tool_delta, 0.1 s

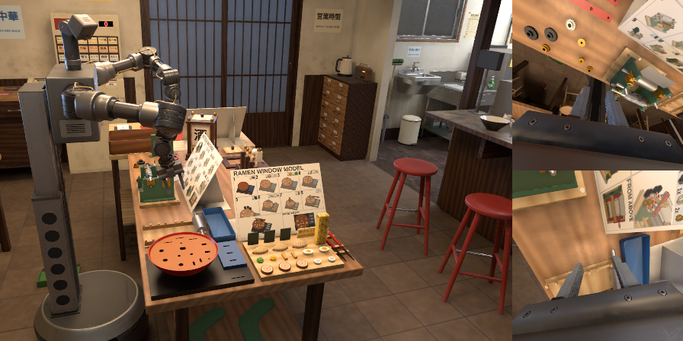R -324 789 1677, 23 97 9, 92 -25 31, 54. L -472 659 2116, -27 94 -19, 57 0 -82, 30. Base. Camera 941, 2 38 93, 100 -4 0

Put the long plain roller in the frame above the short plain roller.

R433508537486499500500 L499500500 B500500500
